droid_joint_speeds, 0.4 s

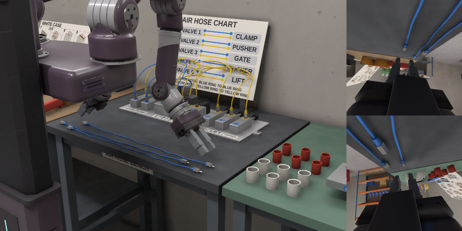R joints -9 53 55 88 -95 46 22, 286 -316 59, 0 -73 -68, 100 -2 1, 24. L joints -24 65 31 100 -83 43 21, 301 247 60, 1 73 -69, -100 2 1, 23. Torso joints 906. Base. Camera -730 -1020 621, 73 59 -34, 63 -78 -2

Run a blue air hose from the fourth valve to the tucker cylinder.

[0.01, 0.19, -0.04, -0.17, 0.03, -0.01, -0.03, 0.79, 0.01, 0.17, -0.03, -0.16, 0.02, 0.00, -0.04, 0.78, 0.000, 0.000, 0.000, 0.000]
